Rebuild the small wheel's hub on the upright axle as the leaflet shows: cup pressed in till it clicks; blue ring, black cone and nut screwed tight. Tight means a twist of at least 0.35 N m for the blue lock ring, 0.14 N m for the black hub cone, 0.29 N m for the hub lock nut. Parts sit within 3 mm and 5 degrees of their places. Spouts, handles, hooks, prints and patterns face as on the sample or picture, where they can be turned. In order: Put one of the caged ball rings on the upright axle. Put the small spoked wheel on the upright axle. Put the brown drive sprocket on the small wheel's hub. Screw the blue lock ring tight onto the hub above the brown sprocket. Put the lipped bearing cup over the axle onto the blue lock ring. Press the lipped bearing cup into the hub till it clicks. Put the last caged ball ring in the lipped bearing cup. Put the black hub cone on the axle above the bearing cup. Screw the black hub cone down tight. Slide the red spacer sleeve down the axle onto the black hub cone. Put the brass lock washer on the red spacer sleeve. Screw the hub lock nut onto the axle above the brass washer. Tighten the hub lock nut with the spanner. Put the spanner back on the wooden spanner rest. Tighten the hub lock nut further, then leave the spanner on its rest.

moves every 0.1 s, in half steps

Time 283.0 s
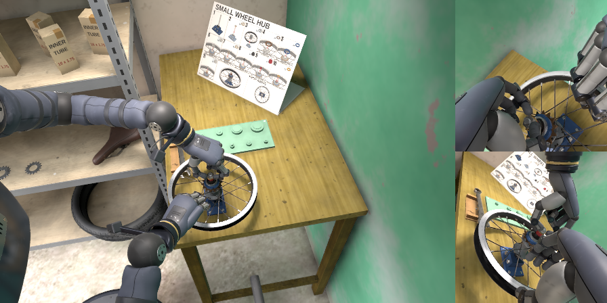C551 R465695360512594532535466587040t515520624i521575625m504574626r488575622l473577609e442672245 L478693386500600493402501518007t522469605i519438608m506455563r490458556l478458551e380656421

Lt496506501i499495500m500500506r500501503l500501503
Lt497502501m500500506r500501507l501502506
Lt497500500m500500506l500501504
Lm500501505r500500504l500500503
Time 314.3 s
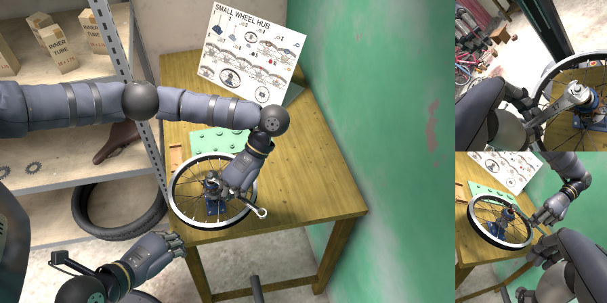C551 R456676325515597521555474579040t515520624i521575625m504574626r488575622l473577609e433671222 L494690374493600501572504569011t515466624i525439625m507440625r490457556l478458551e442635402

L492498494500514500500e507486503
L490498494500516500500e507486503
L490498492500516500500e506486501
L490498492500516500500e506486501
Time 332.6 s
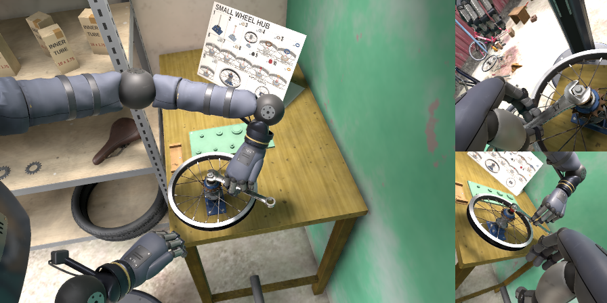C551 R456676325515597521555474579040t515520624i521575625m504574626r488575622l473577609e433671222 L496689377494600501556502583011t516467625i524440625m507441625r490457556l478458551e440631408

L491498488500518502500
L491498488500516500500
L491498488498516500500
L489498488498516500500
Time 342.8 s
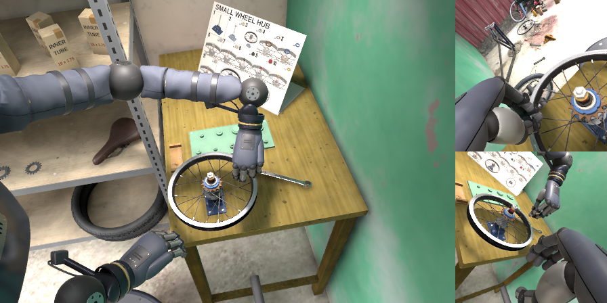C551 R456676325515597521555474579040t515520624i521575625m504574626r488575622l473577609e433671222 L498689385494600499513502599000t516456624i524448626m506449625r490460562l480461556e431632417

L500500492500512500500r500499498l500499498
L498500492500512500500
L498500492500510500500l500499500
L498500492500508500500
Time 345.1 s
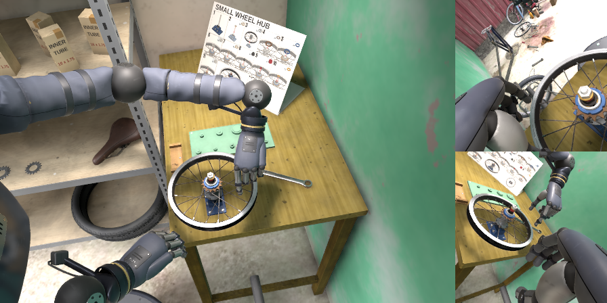C551 R456676325515597521555474579040t515520624i521575625m504574626r488575622l473577609e433671222 L500689384495600499512502599048t515496624i515410625m506457575r490460566l479461559e432632415

L523494511500464498500t500489486i500512483
L523494511500464498500t501490485i501510487
L523494511501464496500t501489489i501509494
L521494510501464496500t500496496i500503499
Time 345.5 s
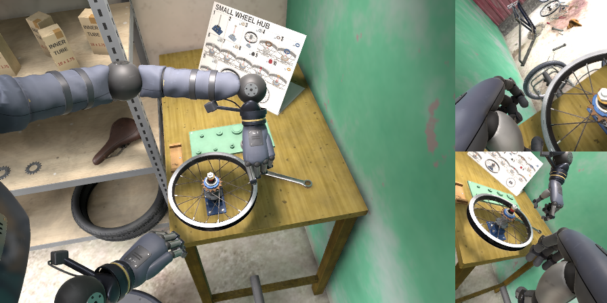C551 R456676325515597521555474579040t515520624i521575625m504574626r488575622l473577609e433671222 L505688386497600498485501599027t516483608i516425608m506457575r490460566l479461559e429632418

L521494512500464498500t500496499i500503500e483494516
L523494511500464498500i500502499
L523494511501462496500t500493498i501507497m500500497r500500498l500499498
L523496509500464498500t500500499i500502500m500500499r500500501l500499500
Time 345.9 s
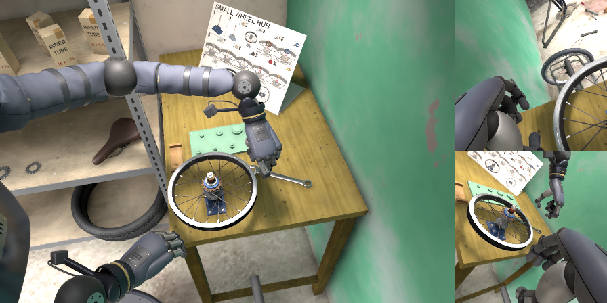C551 R456676325515597521555474579040t515520624i521575625m504574626r488575622l473577609e433671222 L510687389500600498458502591020t516478606i517430606m506457574r490460565l479461559e426631421

L523498509498464499500t501495499i501506499m500500498r500500499l500500499
L525502511498464499500t500501501i499497502m500500502r500500501l500500501
L525504511496464501500t500501501
L525506509492464502500
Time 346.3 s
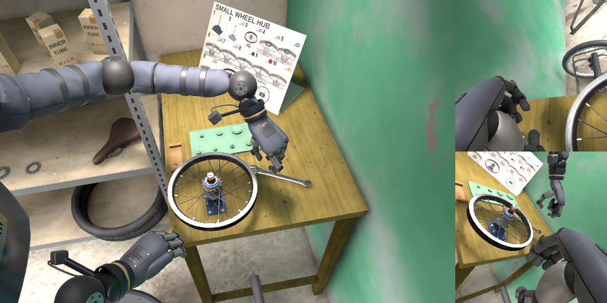C551 R456676325515597521555474579040t515520624i521575625m504574626r488575622l473577609e433671222 L516687391500600496435503576018t516477606i517430608m506457574r490460566l478461559e425632422

L524508507492464502500
L526510506492464502500
L527510508493466504500
L525510509493466504500
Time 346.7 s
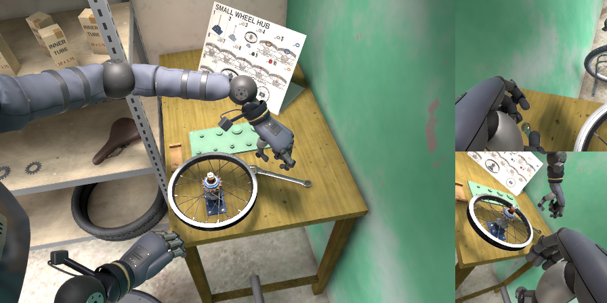C551 R456676325515597521555474579040t515520624i521575625m504574626r488575622l473577609e433671222 L522689393500599489417506555020t516478607i517429608m506457575r490460566l478460559e425633421

L526510506492464502500
L524512507494464501500e505498497
L524510507494466501500e507496496
L525508509492464502500
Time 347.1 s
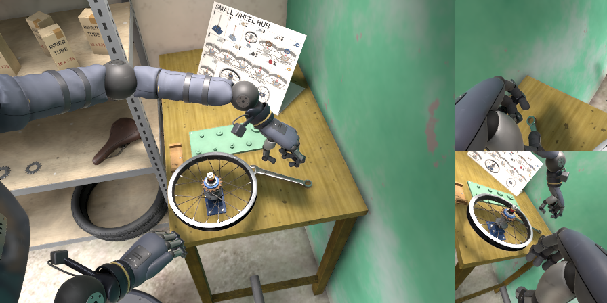C551 R456676325515597521555474579040t515520624i521575625m504574626r488575622l473577609e433671222 L527691394502599484405506530020t516478607i517429608m506457575r490460566l478460559e426633419

L525510509493464504500
L527510508493464504500
L526510506492464502500
L524510507494464501500
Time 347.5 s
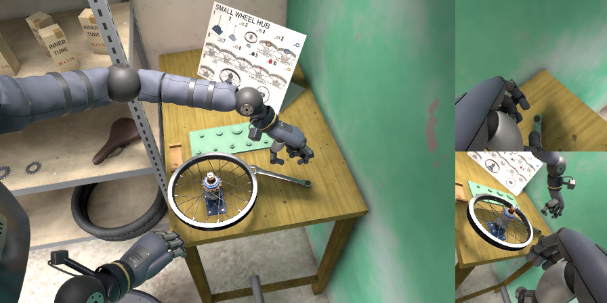C551 R456676325515597521555474579040t515520624i521575625m504574626r488575622l473577609e433671222 L533693395504598479400505503020t516478607i517429608m506457575r490460566l478460559e429634417

L522512507495464503500
L524512505494464501500
L524516505496464501500
L522520505496464501500
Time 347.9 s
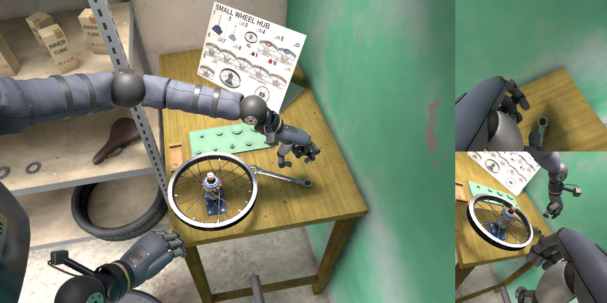C551 R456676325515597521555474579040t515520624i521575625m504574626r488575622l473577609e433671222 L538696397509597476403503475020t516478607i517429608m506457575r490460566l478460559e432636413

L517524504498464500500
L517526504500464500500
L517526502500462500500
L517528502500462500500
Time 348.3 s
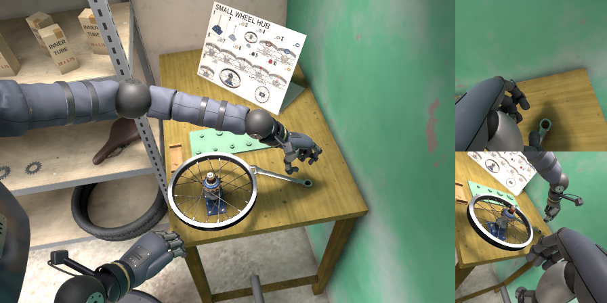C551 R456676325515597521555474579040t515520624i521575625m504574626r488575622l473577609e433671222 L543702398515597479414502449020t516478607i517429608m506457575r490460566l478460559e436639407

L517528502500464500500
L517528502500464500500
L515530503502468500500
L513534501502472500500
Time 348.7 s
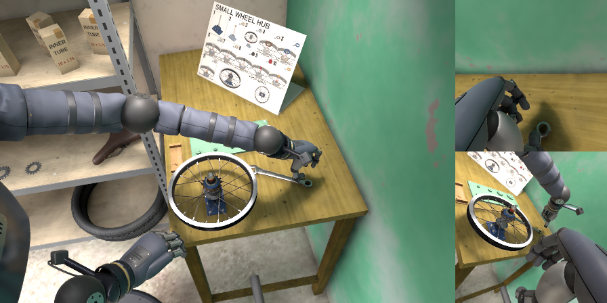C551 R456676325515597521555474579040t515520624i521575625m504574626r488575622l473577609e433671222 L547709399520597483430502429020t516478607i517429608m506457575r490460566l478460559e442641396

L508536500500482500500
L504536499500492500500
L500526502
L500512500
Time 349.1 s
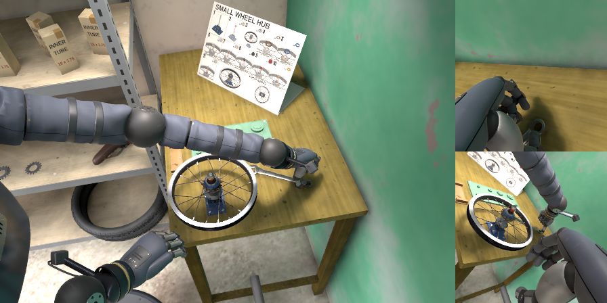C551 R456676325515597521555474579040t515520624i521575625m504574626r488575622l473577609e433671222 L548716399521597485436502423020t516478607i517429608m506457575r490460566l478460559e446642387

L500502500
hold
hold
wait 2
L500500502
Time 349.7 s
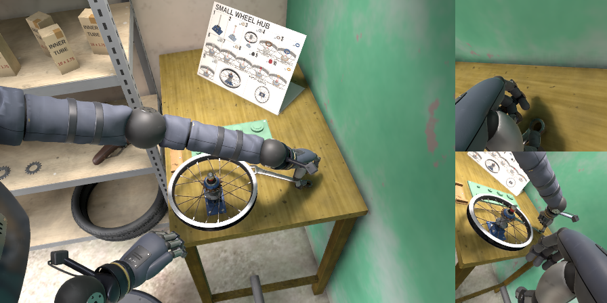C551 R456676325515597521555474579040t515520624i521575625m504574626r488575622l473577609e433671222 L548716399521597485436502423020t516478607i517429608m506457575r490460566l478460559e446642387

hold
hold
hold
R500506500 L500504500e502500501
R500516500e500518500 L500516500e502512501
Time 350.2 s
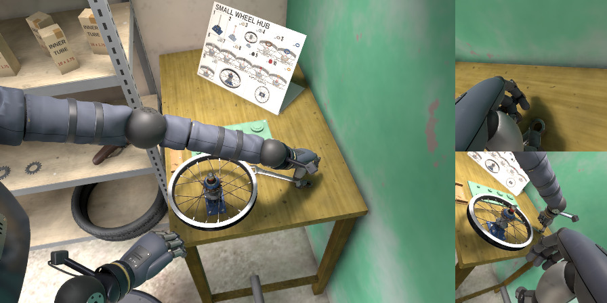C551 R456677325515597521555474579040t515520624i521575625m504574626r488575622l473577609e433671222 L548717399521597485436502423020t516478607i517429608m506457575r490460566l478460559e446642387

R500526500e500528502 L500526500e500526502
R500526500e502528501 L500528500e500528502
R500514500e502516500 Le500516500
L500502500
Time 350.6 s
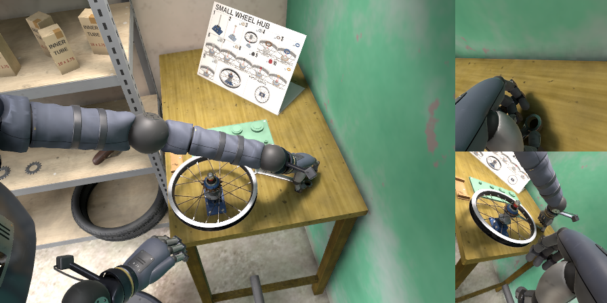C551 R456682325515597521555474579040t515520624i521575625m504574626r488575622l473577609e433676222 L548722399521597485436502423020t516478607i517429608m506457575r490460566l478460559e446647387

hold
hold
hold
L502510501
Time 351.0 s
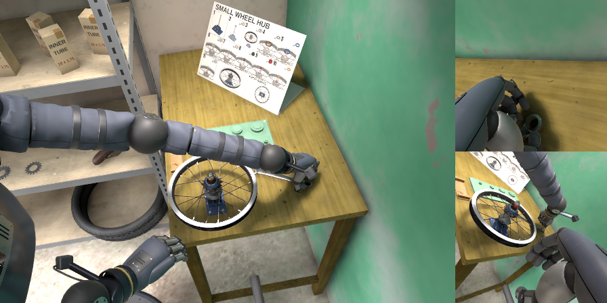C551 R456681325515597521555474579040t515520624i521575625m504574626r488575622l473577609e433676222 L548722399521597485436502423020t516478607i517429608m506457575r490460566l478460559e446647387

L502518501
L502518500
L502514500
L500508500
